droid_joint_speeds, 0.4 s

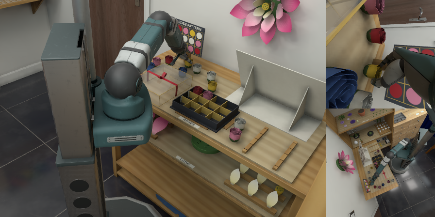R joints -62 72 60 -8 -58, 448 698 58, 67 19 -72, -26 97 1, 28, tips 15 17 124, 15 76 126, 6 43 74. Torso joints 636. Base. Camera 38 -822 859, 15 79 -59, 99 -15 5

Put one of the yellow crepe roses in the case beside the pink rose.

[-0.01, -0.06, 0.08, -0.01, 0.00, 0.88, 0.000, 0.008, -0.002, 0.000, -0.008, -0.002, 0.000, 0.000, -0.011, 0.000, 0.000, 0.000, 0.000]
